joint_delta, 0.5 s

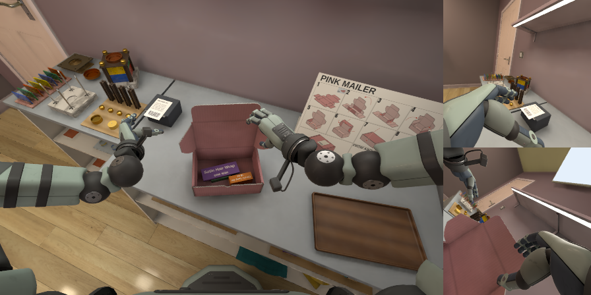R joints 134 40 17 139 -34 44 -88, 478 -92 286, 56 26 -78, 63 48 61, 55, tips 12 5 104, 18 73 105, 4 73 105, -11 73 102. L joints 101 54 40 130 -47 80 -36, 541 224 247, 80 -38 -47, -48 -87 -12, 81, tips 13 11 103, 18 -89 104, 3 -90 105, -10 -90 103. Torso joints 767. Base. Head 0 54. Camera 127 1 710, 58 0 -81, 0 -100 0

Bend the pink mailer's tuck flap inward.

R499500500500499500498501t500500500i500500500m500500500r500500500 L430401499407497556653500t500499500i500500500m500501500r500500500 B500500500
